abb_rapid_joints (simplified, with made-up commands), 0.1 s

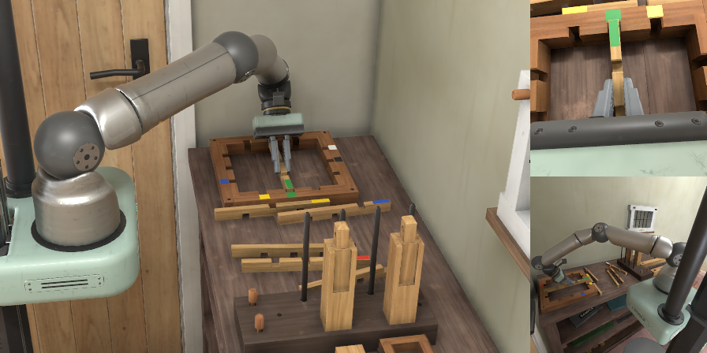R joints -33 78 39 57 122 -95 164, 473 383 37, 1 -62 -79, -100 -1 0, 12. Torso joints 583. Base. Camera 157 -1336 1041, 14 85 -51, 99 -15 1
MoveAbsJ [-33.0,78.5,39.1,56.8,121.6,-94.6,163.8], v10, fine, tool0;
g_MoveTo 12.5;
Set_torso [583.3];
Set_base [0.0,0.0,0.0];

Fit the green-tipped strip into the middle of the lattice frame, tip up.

MoveAbsJ [-33.2,79.0,38.9,56.5,121.5,-94.3,163.8], v50, fine, tool0;
g_MoveTo 0.3;
Set_base [0.0,-0.2,0.0];
